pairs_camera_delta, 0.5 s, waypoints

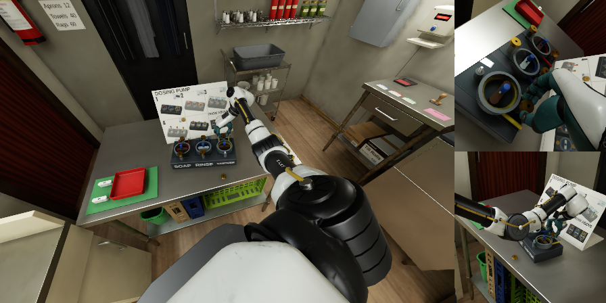R -19 -89 826, 0 64 77, -97 19 -16, 17, tips 16 30 124, 24 62 125, 5 62 125, -10 43 56, -22 42 51. Base. Head -40 50. Camera 682, 0 -64 -77

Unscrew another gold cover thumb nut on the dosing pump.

position x=+0 y=+0 z=+1 rotation rx=-0.4 ry=+6.1 rz=+7.2 grip=+4 thumb thumb_x=+0 thumb_y=-4 thumb_z=+0 index index_x=+0 index_y=+3 index_z=+0 middle middle_x=+0 middle_y=+3 middle_z=+0 ring ring_x=+0 ring_y=+0 ring_z=+0 little little_x=+1 little_y=-1 little_z=+0 | base forward=+0 left=+0 turn_left=+0.0
